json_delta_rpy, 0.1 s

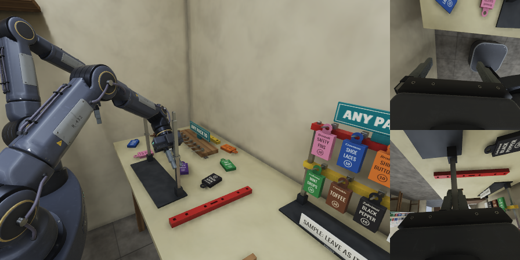R 502 -6 147, 5 -70 -71, 100 6 1, 14. L 290 510 223, 0 0 -100, 0 -100 0, 110. Base. Camera 246 -620 559, 45 81 -38, 87 -49 -2

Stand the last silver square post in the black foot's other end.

{"right": {"position": {"x": 0.3, "y": -1.1, "z": -3.1}, "grip": 0.00}}
